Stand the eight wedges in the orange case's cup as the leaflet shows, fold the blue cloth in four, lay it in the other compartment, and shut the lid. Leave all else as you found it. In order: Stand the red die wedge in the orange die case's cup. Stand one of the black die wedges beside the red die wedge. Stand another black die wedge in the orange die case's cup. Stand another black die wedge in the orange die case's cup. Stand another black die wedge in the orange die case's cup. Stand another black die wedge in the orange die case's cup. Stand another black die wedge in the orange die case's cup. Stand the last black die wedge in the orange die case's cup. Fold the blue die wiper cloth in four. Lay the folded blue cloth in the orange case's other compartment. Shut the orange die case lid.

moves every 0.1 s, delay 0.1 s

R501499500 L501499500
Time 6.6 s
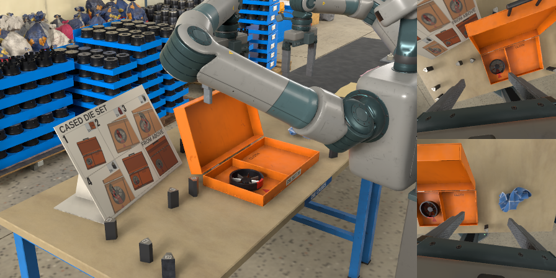C523 R577625686500600500572500569128e651571723 L511612603500600500572500570128e489559522

R501498500 L501497499
R501493499e499495500 L501493499e499494502
R501487499e499488500 L501487499e499488502
R501479499e499480500 L502479500e499480502
R501473499e499476500 L502473500e500475502
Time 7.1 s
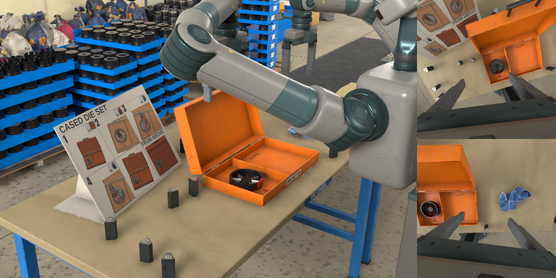C523 R577622686500600500572500569128e651568723 L511610603500600500572500570128e489556522

R501467500e499473499 L502467500e501472503
R501469500e499474500 L501469499e500473502
R501469500e499473500 L501469499e500473502
R502471499e499474500 L501471499e499473502
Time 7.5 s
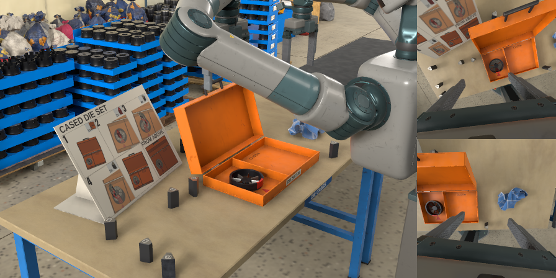C523 R576613686500600500572500569128e651559723 L511600603500600500572500570128e489547522

R501471499e499473500 L501471500e500472502
R502472499e499474500 L501472500e499473502
R502472499e499474500 L501472500e499473502
R501473500e499475501 L501473500e499474502
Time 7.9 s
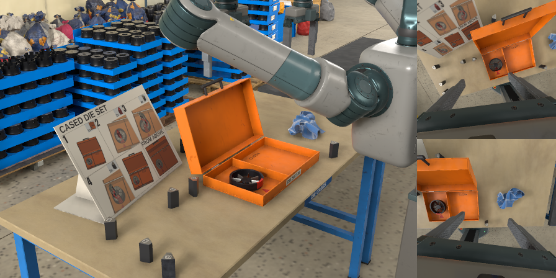C523 R577603686500600500572500569128e651550723 L511591603500600500572500570128e490538522

R501473500e499475501 L501473499e499474502
R501473500e499474501 L502473499e499473502
R501471499e499473500 L502471499e499472502
R502471499e499472500 L502470500e500472502
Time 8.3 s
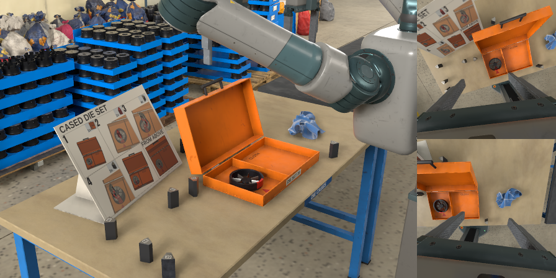C523 R576595686500600500572500569128e651541723 L511582602500600500572500570128e489529522

R502472499e499474500 L501472500e500473502
R501473499e499475500 L501472500e499474502
R501473500e499475501 L501473500e499474502
R501474500e499475501 L501474499e499474502
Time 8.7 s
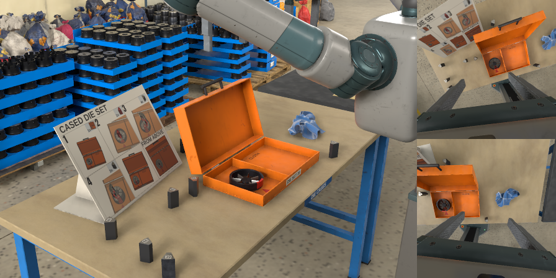C523 R577586686500600500572500569128e651532723 L511573603500600500572500570128e490520522

R501478500e499477502 L502478499e498475501
R502485499e499483501 L502484499e498481501
hold
hold
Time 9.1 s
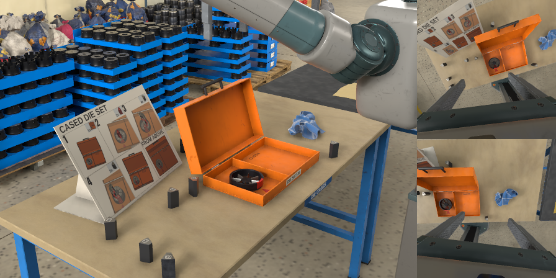C523 R577579685500600500572500569128e651526723 L511567603500600500572500570128e489513522

R501498500
hold
hold
hold
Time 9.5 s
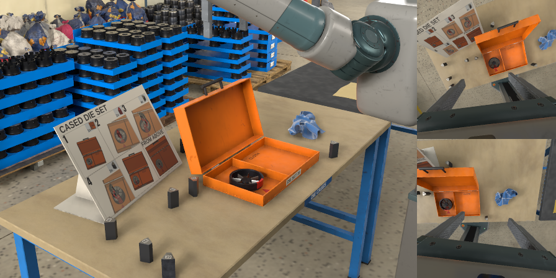C523 R577579686500600500572500569128e651525723 L511566603500600500572500570128e489513522

R520505515500510500500 L496508519500490500483
R539511530500519500500 L490518538500480500465
R556517544500527500500e567519511 L486527555500468500500e497494549
R562520549500530501500e574521508 L486529562500459501478e499493553
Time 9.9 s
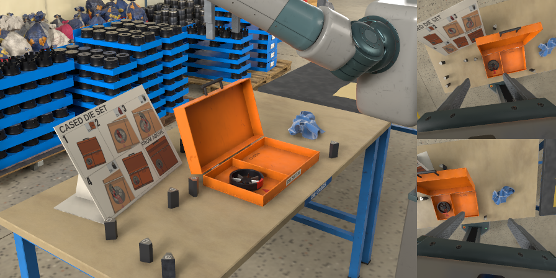C523 R585582693500600500582500557128e663529726 L508571611501600500558500581093e488512530

R564520549500531500500e575522504 L485530562500454501500e502493555
R563519547500531500500e573524500 L484530560501452501482e503496556
R562518546500530500500e570526496 L483531559501451501500e505498559
R561518546500530500500e567526492 L482531559501451501492e506501559
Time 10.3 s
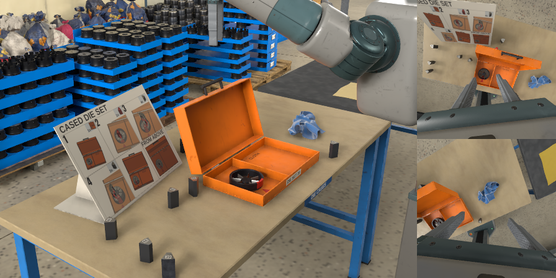C523 R606589709499600499597501525128e688536727 L503581632501600499510501600058e489510548

R561519547500531499500 L482531560501451501500e507504560
R562519547500531499500 L482530560501451501500e509507561
R562519547501531499500 L482530560501451501500e511510561
R562519547501530500500 L482530560501452501500e513514562
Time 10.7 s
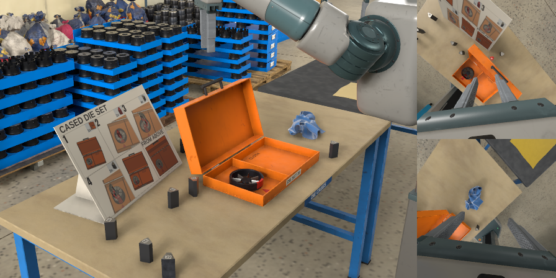C523 R625595725499600499600501491128e709545722 L497591651501600499456501590050e492512567

R561519547501530499500 L482530560502460501500e514519563
R558518544501529499500 L483529559502471501500
R542512531501521499500 L485526550502483501500
R523506516 L488520539
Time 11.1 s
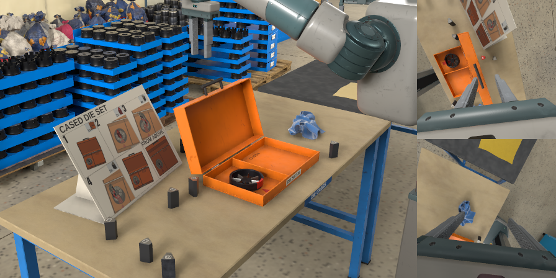C523 R644601740499600499591500459128e724553716 L491601671501600499426501568050e496518587

L492512523501497501500
hold
L498501502
hold
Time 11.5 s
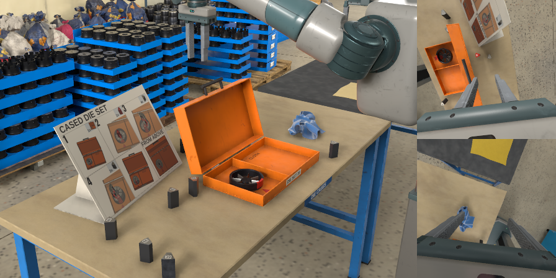C523 R646602742500600500590500456128e725553715 L489604677500600500424500566050e498522593

hold
hold
hold
hold
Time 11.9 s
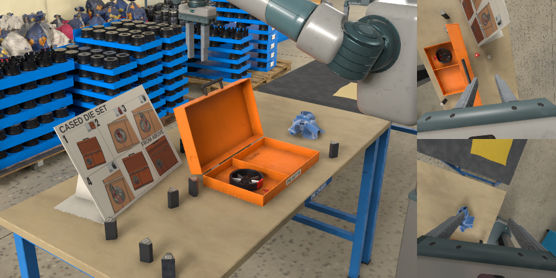C523 R646602742500600500590500456128e725553715 L489604677500600500425500566050e498522593

R499497497 L500498497
hold
L500498497
hold
hold
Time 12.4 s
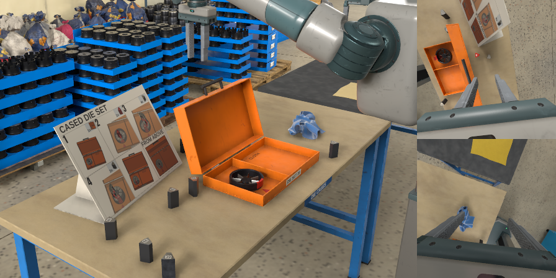C523 R646602741500600500590500457128e725553715 L489604677500600500425500566050e498522592

L494511494499487502500
L489522489497474504500
L485532485495464505500
L484534484495461505497e498518511
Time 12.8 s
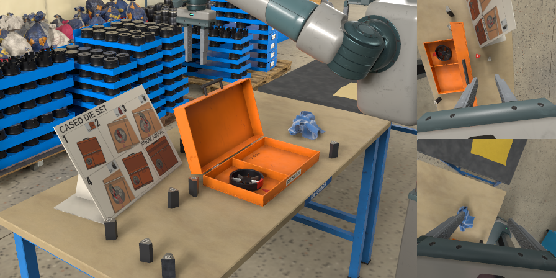C523 R646602741500600500590500457128e725553715 L487609674497600497412499548050e498523593

L484535484494460505500e495527510
L485535483493459504500e493534510
L486536483493459503500e496533513
L488536483493459503500e497533513
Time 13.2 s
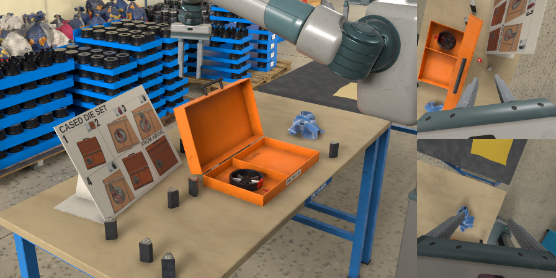C523 R646602741500600500590500457128e725553715 L482621670497599488400497504047e496532596

L491537483492460502500
L494537484492460501500
L496538484492460500500e499538512
L498538484492459499500
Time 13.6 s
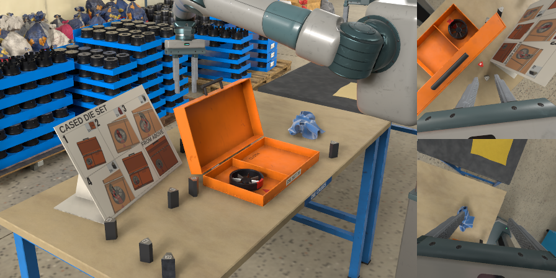C523 R646602741500600500590500457128e725553715 L479634665503598478409494460047e495542599

L501538485493459498500e496542505
L503538486493459497500e496544503
L507538487494460497500
L509539488494461496500
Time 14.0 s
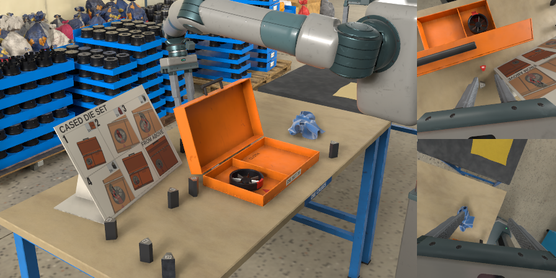C523 R646602741500600500590500457128e725553715 L480646661517595475436492423047e493554600

L510539488496470497500
L510538489497480497500
L510538489
L510537489
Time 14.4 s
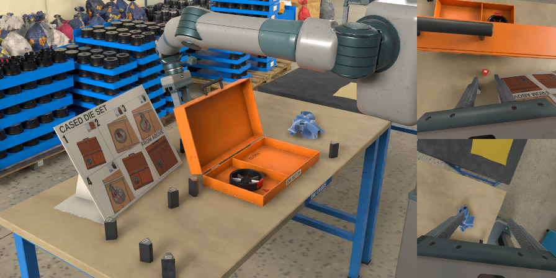C523 R646602741500600500590500457128e725553715 L483659658527593477460489409047e491564598

L509532490
L507524492
L505515495
hold
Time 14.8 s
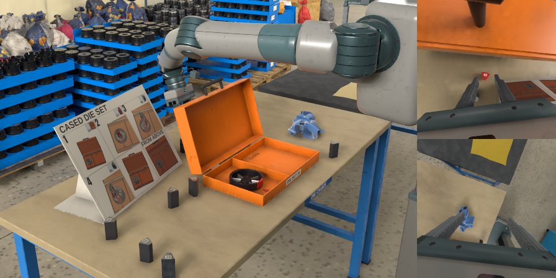C523 R646602741500600500590500457128e725553715 L485668655528593477460489409047e491568597

hold
hold
hold
L503509497
L506518495
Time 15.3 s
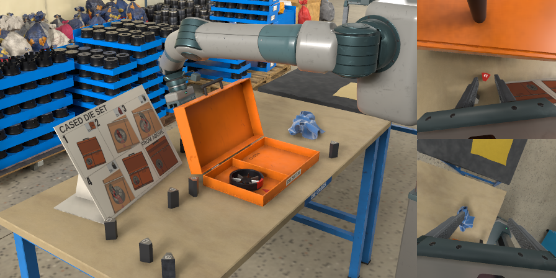C523 R646602741500600500590500457128e725553715 L486670655527593477460490409047e491569597

L509524493
L508523493
L506517494
L504512496
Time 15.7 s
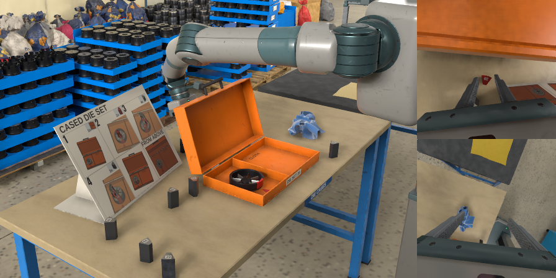C523 R646602741500600500590500457128e725553715 L488677654528593477460489409047e491573597

L503507497
L502504497
hold
L500500498
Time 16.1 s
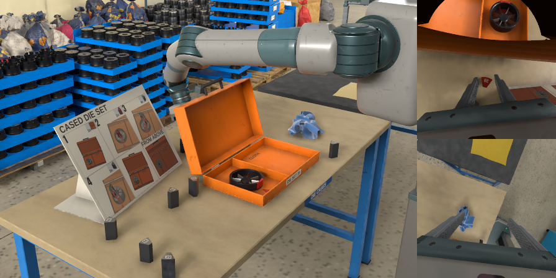C523 R646602741500600500590500457128e725553715 L489679653528593477460490409047e491574596

hold
L500499499500500500460
L500499499500500500460
L500499499500500500460
L500499498500500500490
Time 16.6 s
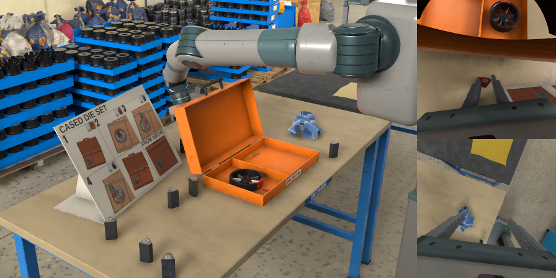C523 R646602741500600500590500457128e725553715 L489679653528593477460489409028e491575597

L500499498501500501490
L500499498501500501490
L500498499
L498494500500500500500
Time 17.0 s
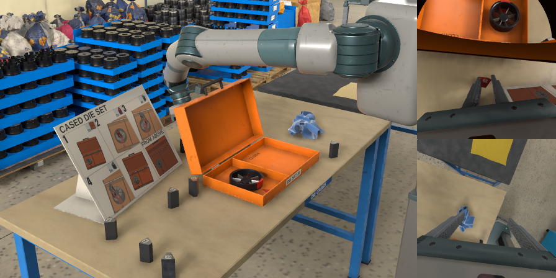C523 R646602741500600500590500457128e725553715 L489679653527594478460490409028e491574596

L497487502
L494476504
L492469506
L493473504
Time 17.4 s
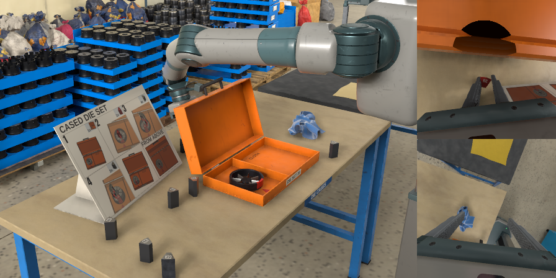C523 R646602741500600500590500457128e725553715 L487675654527594477460490409028e491571596

hold
hold
L500497499
hold
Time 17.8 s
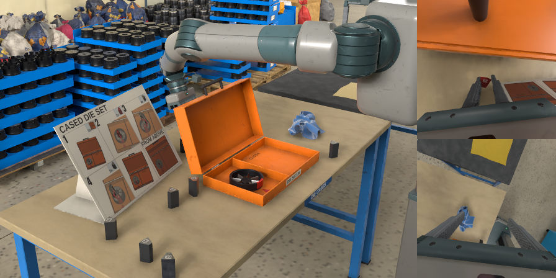C523 R646602741500600500590500457128e725553715 L486670655527594477460490409028e491569597

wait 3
L501498499
hold
hold
L493474503
L486450508
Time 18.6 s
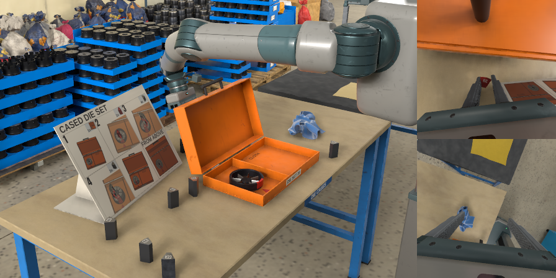C523 R646602741500600500590500457128e725553715 L486670655527594477460490409028e491569597

L480429511
L479424510
L481422508500499500500e508466510
L483421506501498499500e508464506
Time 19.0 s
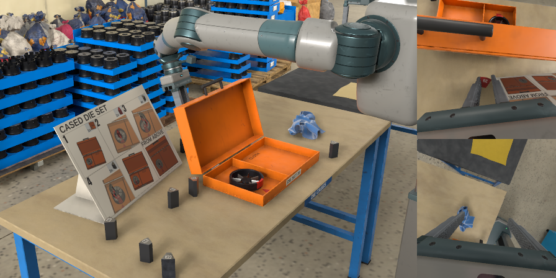C523 R646602741500600500590500457128e725553715 L480649659527594478460490409028e492558598

L488420501501497499500
L493419496502497499500
L502421487502497499500
L512424479502497499500
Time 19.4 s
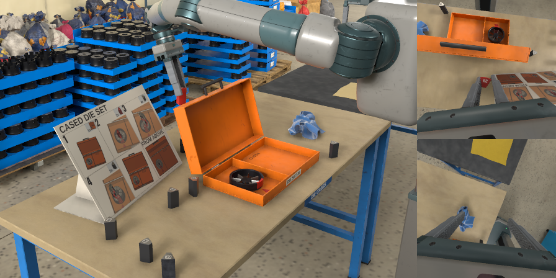C523 R646602741500600500590500457128e725553715 L476623660528594480463492407028e492543595

L526435467
L538448458501497499500
L549465450501497499500e487463438
L555480446501497498500e488471437
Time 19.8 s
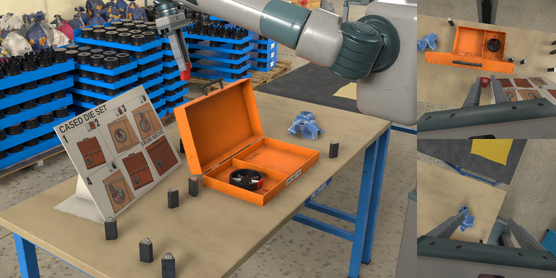C523 R646602741500600500590500457128e725553715 L484603650529594483466493406028e487528577

L558494445501497498500e490480440
L560504445501497498500e491488444
L560513446501497498500e492495448
L559521447501497498500e493500454
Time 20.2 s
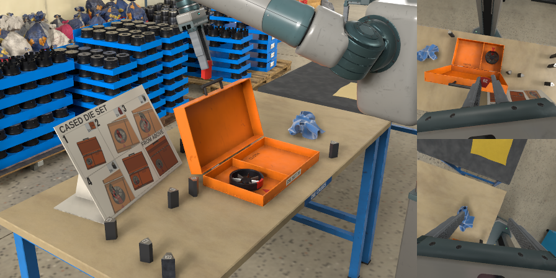C523 R646602741500600500590500457128e725553715 L503601634530594486469495405028e484522557

L556530449501497498500
L553538452502497498500
L548547456
L543555460502497498500
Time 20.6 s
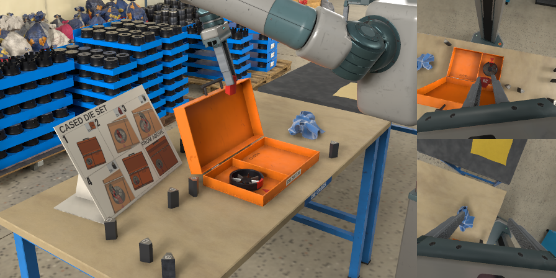C523 R646602741500600500590500457128e725553715 L521611618531594488472497404028e482525544

L537563466501497498500e487540491
L531567472501497498500e486545495
L524572479501498499500e487547504
L518574484e490545512
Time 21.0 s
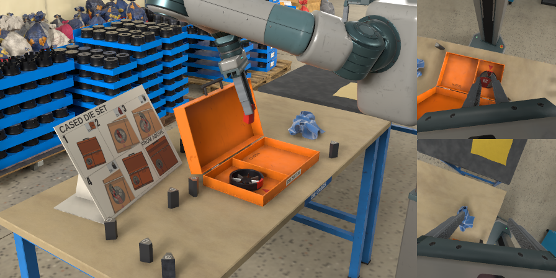C523 R646602741500600500590500457128e725553715 L532632608533594490475499403028e478537542

L513576488501499500500e492545517
L509575491e494546519
L505565495e495549512
L502551497e496551502
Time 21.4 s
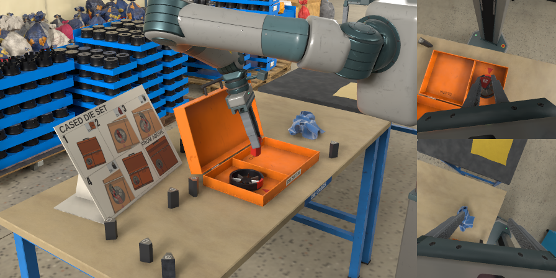C523 R646602741500600500590500457128e725553715 L536657604533594491476499403028e476553548

L501532498e498537499
L500515498501500500500
hold
hold
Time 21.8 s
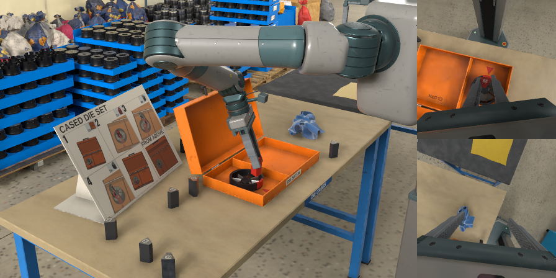C523 R646601741500600500590500457128e725553715 L537668604533594492476500403028e475562547

hold
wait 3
L500499499
hold
hold
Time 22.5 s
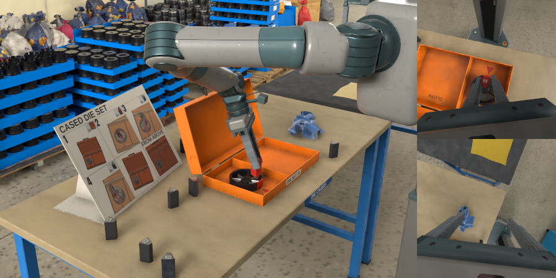C523 R646602741500600500590500457128e725553715 L537668604533594492476500403028e475562547

L500504498500500501500
L500509498501500502500e500511498
L500514498e500517498
L500515498e501521498
L499514498e501517499
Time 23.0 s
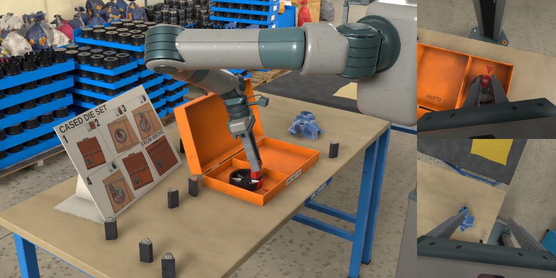C523 R646602741500600500590500457128e725553715 L537671604532595492476500403028e475566547

L500513498
L500511499
L500509499
L500506499
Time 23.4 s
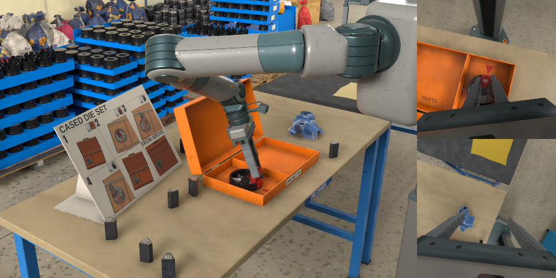C523 R646602741500600500590500457128e725553715 L536676604532595493476500403028e475570547

L500504499500499501513
hold
L500500499500500500500
hold
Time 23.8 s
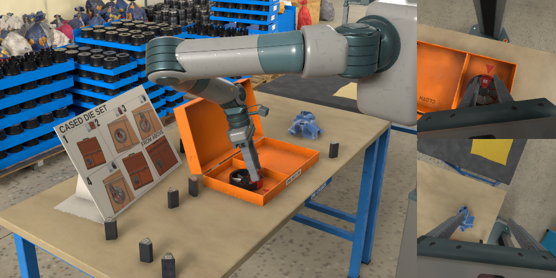C523 R646602741500600500590500457128e725553715 L536677604531595493477500403041e475571547

L500497499
L500485499500500500500
L502471500
L511459508501503502503
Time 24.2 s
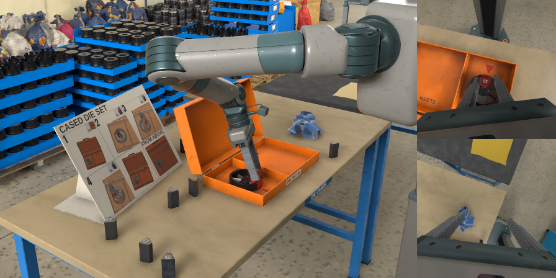C523 R646602741500600500590500457128e725553715 L536675604531595492476500403041e475569546

Re498499501 L524455518501506504504e502473533
L540465532502510506500e508478564
L552478542502512508500e516486588
L561491548503514508500e527495603
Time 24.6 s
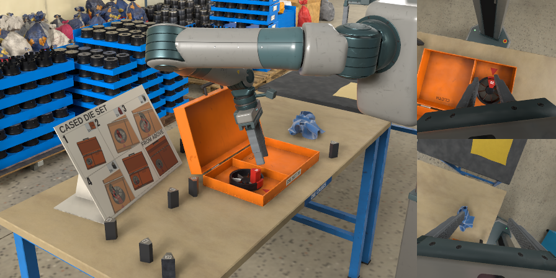C523 R646601741500600500590500457128e725553715 L544663610526596492470501405045e477561562

L564497551503515509504e536499607
L565499551504515508500e546500604
L565500551505515508500e553502597
L564501552506514508500e559503589
